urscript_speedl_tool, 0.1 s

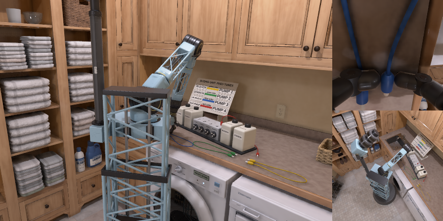R 16 704 1822, -21 96 16, -75 -6 -65, 18, tips 0 -22 157, 30 125 157, 0 19 160, -30 124 157. Base. Camera 1669, 1 27 96, 100 -2 0

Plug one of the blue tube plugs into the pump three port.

speedl(in_tool([0.000, 0.000, 0.000, 0.00, 0.00, 0.00]), a=5)
rq_move(236)
set_thumb([0.000, 0.000, 0.000])
set_index([0.000, 0.000, 0.000])
set_middle([0.000, -0.012, 0.000])
set_ring([0.000, 0.000, 0.000])
set_base([0.000, 0.000, 0.00])
